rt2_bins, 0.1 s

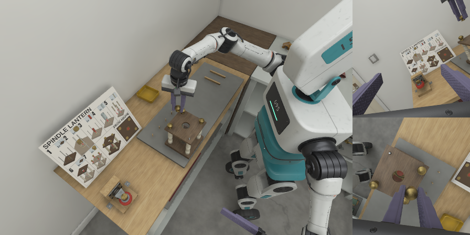R 535 -56 301, 1 0 -100, 97 -25 1, 26. L 418 418 315, 83 -55 -7, -53 -75 -40, 128. Base. Camera 553 500 1012, -1 -58 -82, -100 0 2

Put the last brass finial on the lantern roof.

0 123 136 128 128 129 143 228 128 128 128 128 128 128 0 128 128 128
